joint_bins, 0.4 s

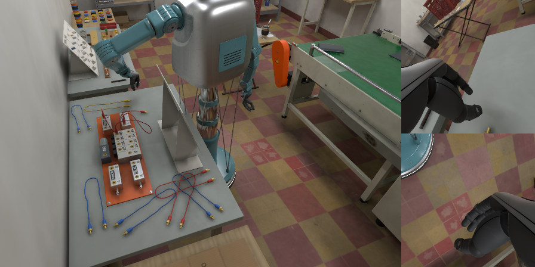R joints -14 16 -6 33 2 -23 4, -21 -416 604, -68 -22 -70, 73 -11 -67, 25, tips 15 27 124, 21 67 125, 4 67 126. L joints 29 72 -72 102 -89 21 134, 329 314 894, 1 0 -100, -56 83 0, 14, tips 15 -27 125, 15 -67 125, 6 -43 74. Torso joints 470. Base. Camera -1031 904 1795, 58 -47 -67, -62 -78 2

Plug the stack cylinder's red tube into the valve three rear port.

128 128 128 128 128 128 128 67 128 128 128 128 128 128 128 128 128 130 124 131 135 141 147 71 37 128 128 128 128 128 128 128 128 128 128 128 128 128
